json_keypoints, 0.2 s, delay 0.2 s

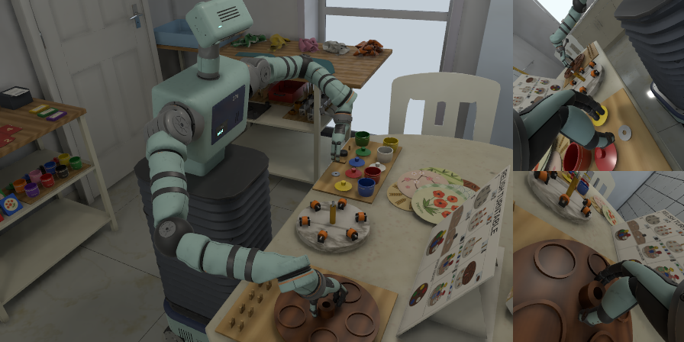R 569 -343 796, 0 -1 -100, 50 86 -1, 52, tips 13 7 105, 20 72 105, 6 72 105. L 370 264 836, 0 0 -100, -25 97 0, 32, tips 12 -17 104, 20 -61 105, 5 -61 105. Base. Camera 819 -1021 1637, -44 72 -53, 87 48 -7
{"right": {"points": [568.5, -341.8, 915.5, 550.3, -373.6, 795.7, 586.7, -311.4, 795.3], "thumb": [13.0, 7.0, 104.5], "index": [20.0, 71.7, 105.3], "middle": [5.5, 71.6, 105.1]}, "left": {"points": [370.2, 263.6, 956.4, 363.9, 288.8, 836.4, 376.9, 238.6, 836.4], "thumb": [12.3, -17.0, 104.5], "index": [20.1, -61.4, 104.8], "middle": [5.0, -61.5, 105.1]}, "base": [0.0, 0.0, 0.000]}

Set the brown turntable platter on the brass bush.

{"right": {"points": [568.5, -342.0, 915.7, 553.6, -368.3, 795.8, 583.5, -317.1, 795.5], "thumb": [13.0, 13.2, 104.5], "index": [20.0, 64.1, 105.4], "middle": [5.5, 64.1, 105.1]}, "left": {"points": [370.4, 263.6, 956.3, 364.1, 288.8, 836.3, 377.2, 238.5, 836.3], "thumb": [12.3, -17.1, 104.5], "index": [20.1, -61.5, 104.8], "middle": [4.9, -61.0, 105.1]}, "base": [-0.1, 0.1, 0.000]}
